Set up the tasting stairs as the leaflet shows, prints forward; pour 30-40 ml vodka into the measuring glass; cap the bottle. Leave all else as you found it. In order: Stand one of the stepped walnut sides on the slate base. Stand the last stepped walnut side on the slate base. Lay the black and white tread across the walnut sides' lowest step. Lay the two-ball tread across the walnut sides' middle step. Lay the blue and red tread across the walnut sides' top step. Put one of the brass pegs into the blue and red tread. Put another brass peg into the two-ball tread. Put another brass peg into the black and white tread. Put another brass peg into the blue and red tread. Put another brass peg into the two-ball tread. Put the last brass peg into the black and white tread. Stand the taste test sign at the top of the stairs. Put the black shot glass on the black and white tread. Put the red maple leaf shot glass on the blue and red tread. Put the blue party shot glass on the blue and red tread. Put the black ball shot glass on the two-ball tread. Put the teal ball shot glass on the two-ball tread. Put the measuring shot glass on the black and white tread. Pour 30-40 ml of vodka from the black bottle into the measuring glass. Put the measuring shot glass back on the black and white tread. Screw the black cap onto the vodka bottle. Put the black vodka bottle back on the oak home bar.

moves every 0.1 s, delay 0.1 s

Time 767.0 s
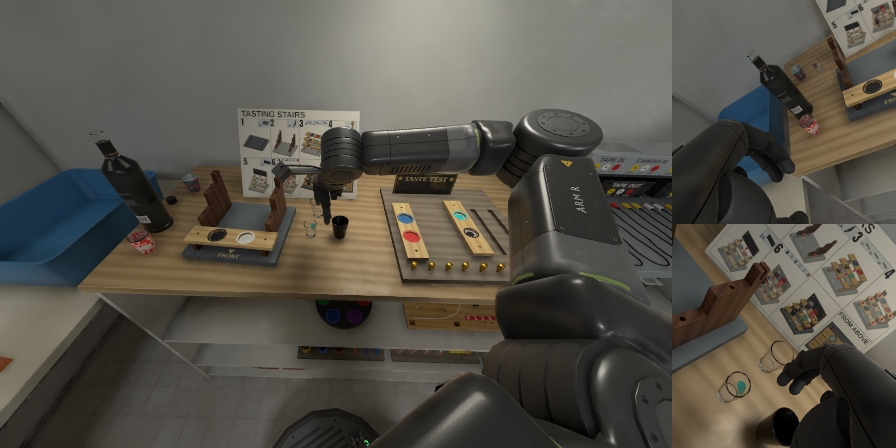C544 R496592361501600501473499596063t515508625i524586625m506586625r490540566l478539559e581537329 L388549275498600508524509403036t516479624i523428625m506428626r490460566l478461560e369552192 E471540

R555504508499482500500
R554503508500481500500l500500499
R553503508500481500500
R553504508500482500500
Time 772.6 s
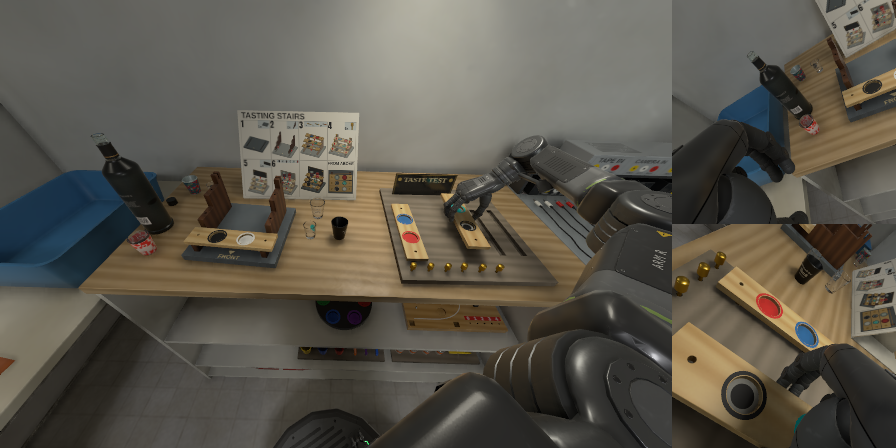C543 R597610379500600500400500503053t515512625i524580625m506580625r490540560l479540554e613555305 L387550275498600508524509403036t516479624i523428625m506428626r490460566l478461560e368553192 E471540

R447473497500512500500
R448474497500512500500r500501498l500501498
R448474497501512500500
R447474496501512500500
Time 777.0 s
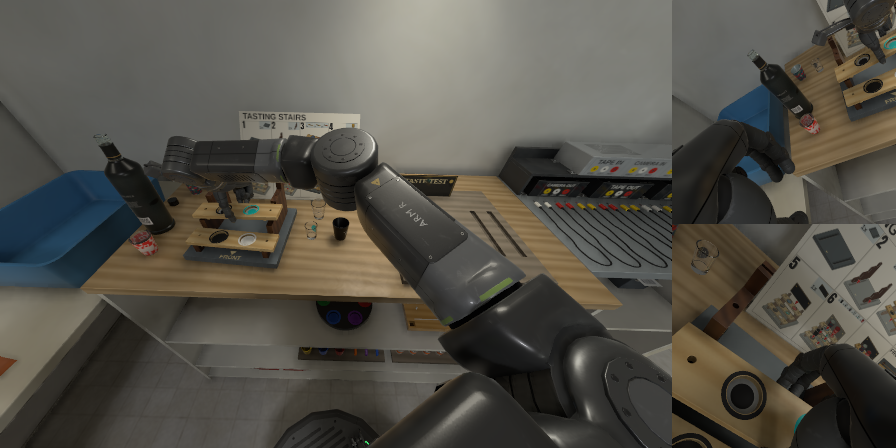C543 R433601370507600499509500600053t515512625i524580625m506580625r490543556l478542551e505544325 L388551275498600508524509403036t516479624i523428625m506428626r490460566l478461560e370553192 E471540

R500500500
R499499500501500501500
R499499500
R500500500500500503500
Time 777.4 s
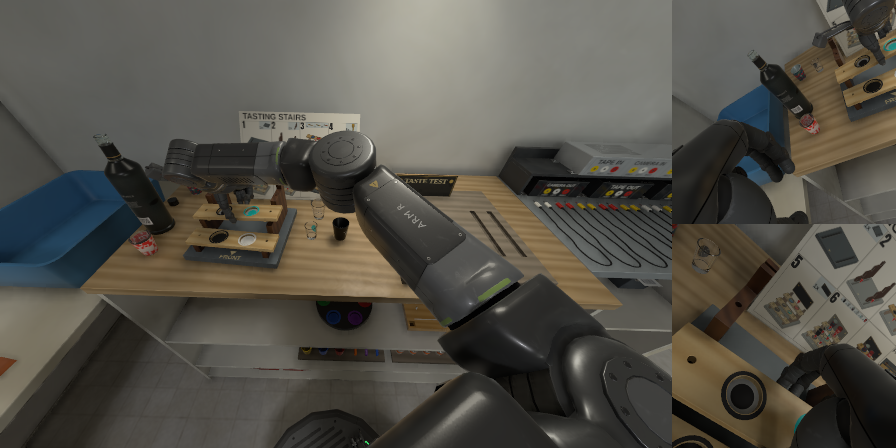C543 R433602370506600500509500600053t515512625i524580625m506580625r490543556l478542551e505544324 L388551275498600508524509403036t516479624i523428625m506428626r490460566l478461560e370553192 E471540

R501501500500500504500
R502502500500500504500
R503502499501500504500
R503501499
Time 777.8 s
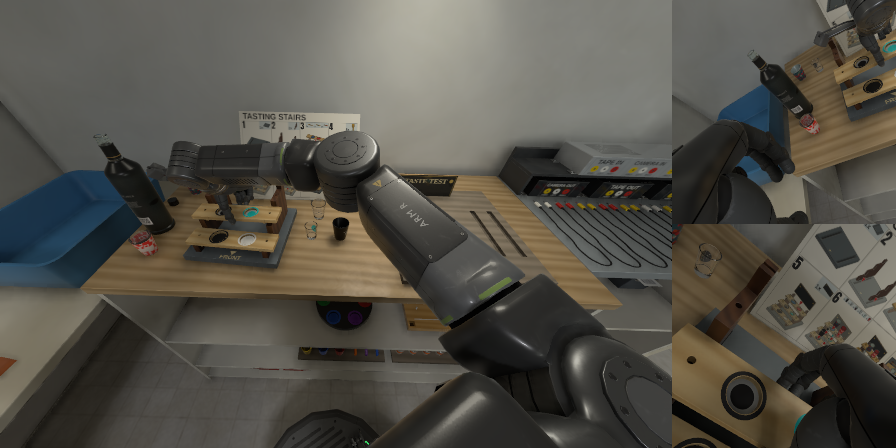C543 R432602370502600500509500600053t515512625i524580625m506580625r490543556l478542551e506545326 L388551275498600508524509403036t516479624i523428625m506428626r490460566l478461560e370553192 E471540

R503501499
hold
R502500500
hold
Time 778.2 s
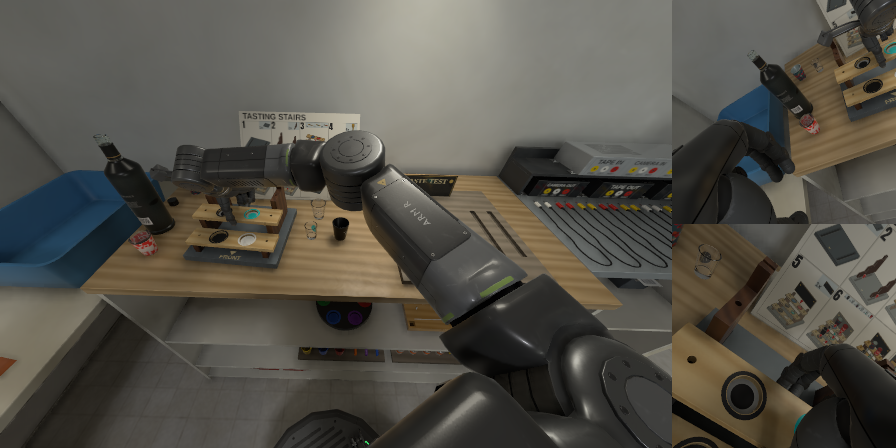C543 R433604370500600501509499600053t515512625i524580625m506580625r490543556l478542551e508545327 L388551275498600508524509403036t516479624i523428625m506428626r490460566l478461560e370553192 E471540

hold
Rt501514498i500493499m500494499
Rt500505500i500498500m500498500
Rt500499500i500501500m500501500
R501499499500500501500t500499500i500501500m500501500
Rt500498500i500502500m500502500
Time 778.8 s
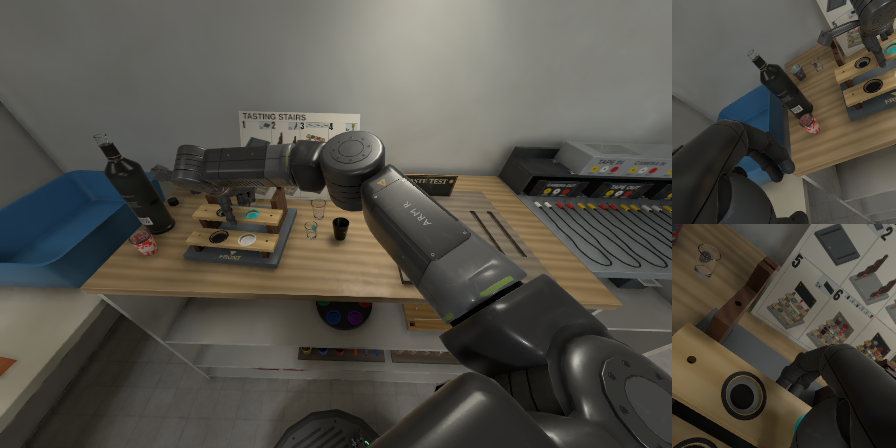C543 R433604370500600501509499600055t515510625i524580626m506580626r490543556l478542551e508545327 L388551275498600508524509403036t516479624i523428625m506428626r490460566l478461560e370553192 E471540

Rt500498500i500502500m500502500
Rt500495500i500506500m500506500r500499501l500499501
Rt500494500i500508500m500508500r500499502
Rr500498506l501498505
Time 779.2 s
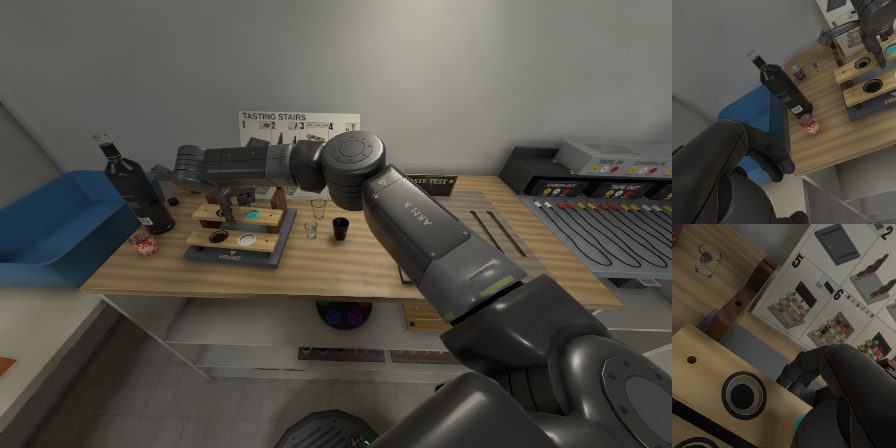C543 R432604370499600501509499600061t515508625i524583626m506584625r490543556l478542551e508545327 L388551275498600508524509403036t516479624i523428625m506428626r490460566l478461560e370553192 E471540

Rr500499504l501499503
Rr500499507l500500504
Rl500499504
R502498500r500499504
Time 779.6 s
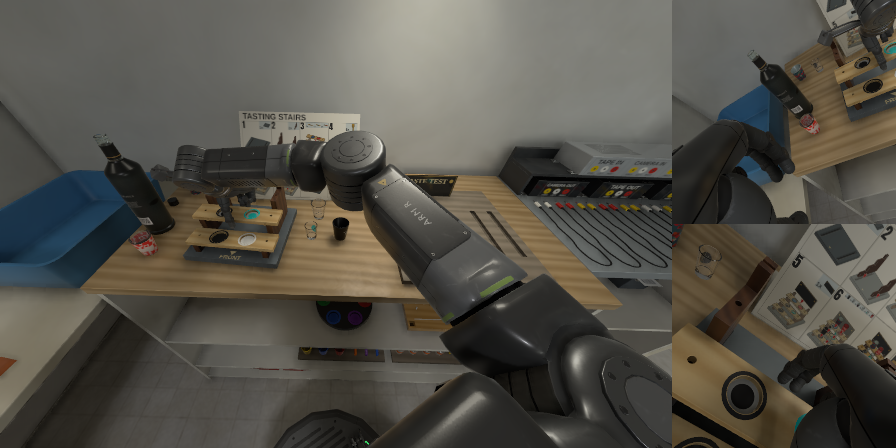C543 R432604370499600501509499600072t515503625i524590626m506590625r490541563l478540556e508545327 L388551275498600508524509403036t516479624i523428625m506428626r490460566l478461560e370553192 E471540

R502495500r500500502l501499503
R502490500
R501483499
R503476499500499500500
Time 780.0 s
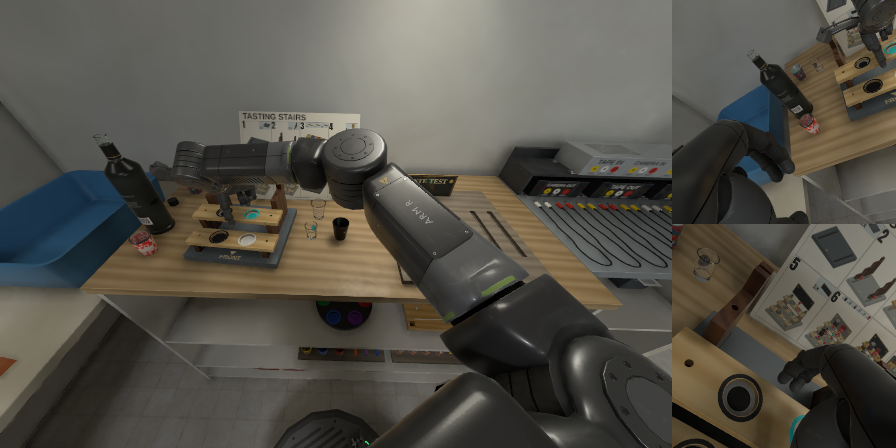C543 R433601370499600501509499600072t515503625i524590626m506590625r490540566l479539559e509544327 L388551275498600508524509403036t516479624i523428625m506428626r490460566l478461560e370553192 E471540

R514469496500495500500e519478505 Le500499499
R529467492501492500500
R541470490501489500500
R546476488501487500500
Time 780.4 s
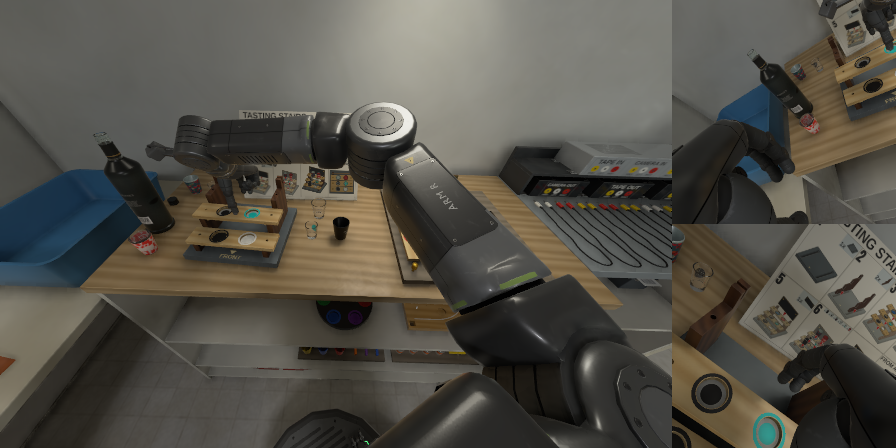C543 R440589368499600502501498600072t515503625i524590626m506590625r490540566l479539559e517536329 L388551275498600508524508403036t516479624i523428625m506428626r490460566l478461560e370552192 E471540

R548481488501486500500
R548482487501485500500e561488505
R548482487501485500500e562492501
R548482486500485500500e561495497
